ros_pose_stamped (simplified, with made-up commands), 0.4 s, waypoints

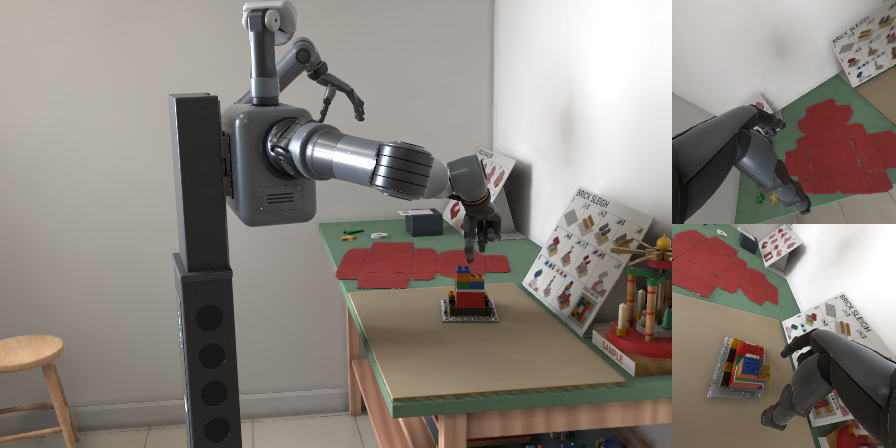R 494 -155 181, 0 0 -100, 74 67 0, 56, tips 17 -3 123, 28 95 125, 6 44 75, -13 40 67. L 363 486 447, 0 0 -100, -100 0 0, 96, tips 17 13 122, 29 -106 123, 6 -107 125, -18 -107 121. Base. Camera -284 -1769 629, 26 94 -21, 96 -27 -3
right_pose: {position: {x: 0.4942, y: -0.1546, z: 0.1810}, orientation: {x: 0.404, y: 0.915, z: 0.002, w: 0.000}}
right_gripper: {position: 0.0556}
right_thumb: {thumb_x: 0.0168, thumb_y: -0.0027, thumb_z: 0.1230}
right_index: {index_x: 0.0280, index_y: 0.0954, index_z: 0.1250}
right_middle: {middle_x: 0.0056, middle_y: 0.0435, middle_z: 0.0747}
right_ring: {ring_x: -0.0131, ring_y: 0.0403, ring_z: 0.0665}
left_pose: {position: {x: 0.3629, y: 0.4860, z: 0.4475}, orientation: {x: 0.707, y: -0.707, z: 0.000, w: 0.000}}
left_gripper: {position: 0.0960}
left_thumb: {thumb_x: 0.0169, thumb_y: 0.0127, thumb_z: 0.1219}
left_index: {index_x: 0.0291, index_y: -0.1060, index_z: 0.1235}
left_middle: {middle_x: 0.0056, middle_y: -0.1070, middle_z: 0.1246}
left_ring: {ring_x: -0.0180, ring_y: -0.1070, ring_z: 0.1210}
base: {forward: 0.0000, left: 0.0000, turn_left: 0.000}

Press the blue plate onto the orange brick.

right_pose: {position: {x: 0.5045, y: -0.1864, z: 0.2157}, orientation: {x: 0.495, y: 0.869, z: 0.006, w: 0.004}}
right_gripper: {position: 0.0693}
right_thumb: {thumb_x: 0.0168, thumb_y: -0.0125, thumb_z: 0.1218}
right_index: {index_x: 0.0290, index_y: 0.1054, index_z: 0.1240}
right_middle: {middle_x: 0.0056, middle_y: 0.0437, middle_z: 0.0741}
right_ring: {ring_x: -0.0133, ring_y: 0.0405, ring_z: 0.0659}
left_pose: {position: {x: 0.3630, y: 0.4862, z: 0.4472}, orientation: {x: 0.707, y: -0.707, z: 0.000, w: 0.000}}
